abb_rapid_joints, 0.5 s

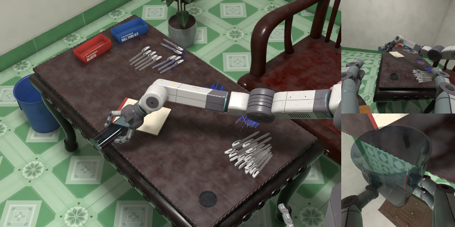R joints 84 23 -10 37 -143 51 14, 986 -394 75, 72 7 -69, -61 54 -57, 50, tips 0 -36 145, 12 30 147, -12 32 146. L joints 4 41 7 144 -89 38 -125, 495 98 256, 54 -83 -10, -82 -55 13, 126, tips 0 75 145, 12 -74 147, -12 -74 147. Torso joints 38. Camera 651 763 1412, 7 -68 -73, -100 -4 -6
T_ROB_R: MoveAbsJ [84.1,22.5,-9.9,37.4,-142.9,51.2,14.0], vmax, fine, tool0;
T_ROB_R: g_MoveTo 50.1;
T_ROB_R: Set_thumb [0.0,-36.0,145.3];
T_ROB_R: Set_index [11.5,30.2,146.6];
T_ROB_R: Set_middle [-11.5,32.3,146.5];
T_ROB_L: MoveAbsJ [3.7,40.7,7.3,143.7,-89.5,38.0,-125.0], vmax, fine, tool0;
T_ROB_L: g_MoveTo 126.1;
T_ROB_L: Set_thumb [0.0,75.2,145.4];
T_ROB_L: Set_index [11.5,-74.1,146.5];
T_ROB_L: Set_middle [-11.5,-74.1,146.5];
Set_torso [38.4];

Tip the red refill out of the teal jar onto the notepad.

T_ROB_R: MoveAbsJ [84.0,22.7,-9.9,37.7,-142.9,51.5,14.1], vmax, fine, tool0;
T_ROB_R: g_MoveTo 35.2;
T_ROB_R: Set_thumb [0.0,-18.9,141.5];
T_ROB_R: Set_index [11.5,18.0,143.8];
T_ROB_R: Set_middle [-11.5,18.2,143.5];
